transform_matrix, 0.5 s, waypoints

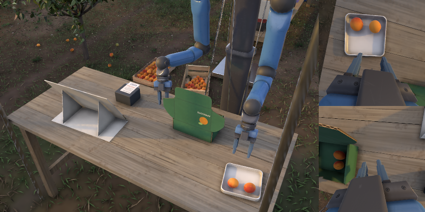R 403 -249 115, 34 20 -92, 33 -94 -9, 29. L 545 259 103, 39 5 -92, 8 -100 -2, 56. Base. Camera 1532 458 1120, -66 -43 -61, -52 85 -3
right matrix: 0.881 0.327 0.342 0.403 0.271 -0.941 0.202 -0.249 0.388 -0.085 -0.918 0.115; gripper: 0.029
left matrix: 0.915 0.084 0.394 0.545 0.070 -0.996 0.048 0.259 0.396 -0.016 -0.918 0.103; gripper: 0.056
base: 0.000 0.000 0.000

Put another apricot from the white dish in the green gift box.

right matrix: 0.881 0.327 0.342 0.402 0.271 -0.941 0.202 -0.249 0.388 -0.085 -0.918 0.115
left matrix: 0.909 0.099 0.404 0.649 0.090 -0.995 0.040 0.272 0.406 0.000 -0.914 0.069
